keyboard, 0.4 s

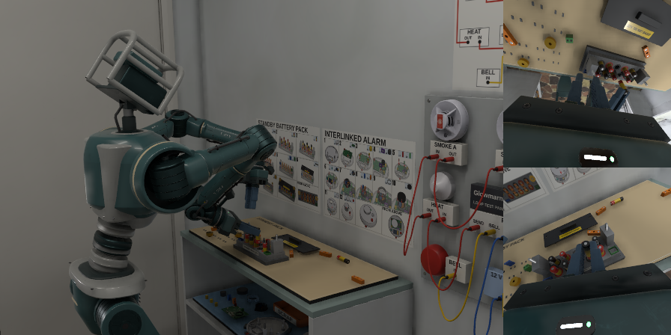R -7 545 1772, 86 45 24, 26 2 -97, 13. L -21 501 1929, -14 95 -28, 58 -16 -80, 18. Base. Camera 646, -1 19 98, 100 3 0

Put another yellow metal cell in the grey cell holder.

R> d3 f5 w4 k1 l1 x13
